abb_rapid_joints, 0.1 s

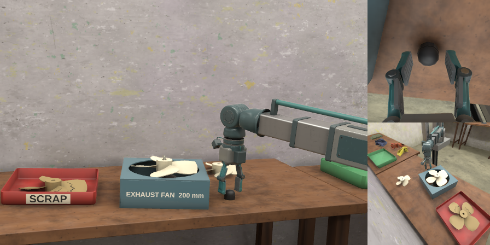R joints 62 94 92 93 -1 -93 -163, 358 -572 34, 0 -3 -100, -98 -19 0, 50. Torso joints 565. Base. Camera 1110 935 524, -36 -92 -17, -93 36 4
MoveAbsJ [61.5,94.1,92.4,93.2,-0.5,-92.6,-162.5], vmax, fine, tool0;
g_MoveTo 49.6;
Set_torso [565.1];
Set_base [0.0,0.0,0.0];

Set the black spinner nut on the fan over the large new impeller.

MoveAbsJ [61.6,92.7,94.4,95.2,-0.1,-92.5,-163.1], vmax, fine, tool0;
Set_base [-0.1,0.0,0.0];
